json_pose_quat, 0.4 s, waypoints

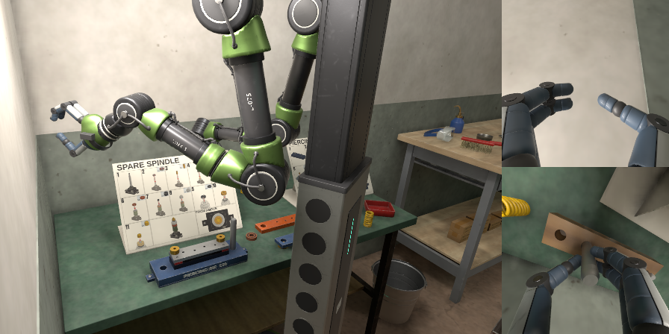R 487 -277 882, 0 0 -100, 0 100 0, 9, tips 0 -12 144, 12 15 146, -12 13 146. L 512 356 1235, 96 29 4, 4 2 -100, 32, tips 0 25 129, 12 -24 131, -12 -24 131. Base. Camera -348 861 1489, 46 -81 -37, -86 -51 4
{"right": {"position": [0.487, -0.277, 0.882], "rotation": [0.001, -0.001, -1.000, 0.000], "gripper": 0.009, "thumb": [0.000, -0.012, 0.144], "index": [0.012, 0.015, 0.146], "middle": [-0.012, 0.013, 0.146]}, "left": {"position": [0.512, 0.356, 1.235], "rotation": [0.581, -0.556, 0.413, -0.428], "gripper": 0.032, "thumb": [0.000, 0.025, 0.129], "index": [0.012, -0.024, 0.131], "middle": [-0.012, -0.024, 0.131]}, "base": [0.000, 0.000, 0.000]}

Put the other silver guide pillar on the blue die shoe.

{"right": {"position": [0.487, -0.276, 0.901], "gripper": 0.000, "thumb": [0.000, 0.000, 0.139], "index": [0.012, 0.004, 0.142], "middle": [-0.012, 0.002, 0.142]}, "left": {"position": [0.511, 0.356, 1.235], "index": [0.012, -0.024, 0.130]}}
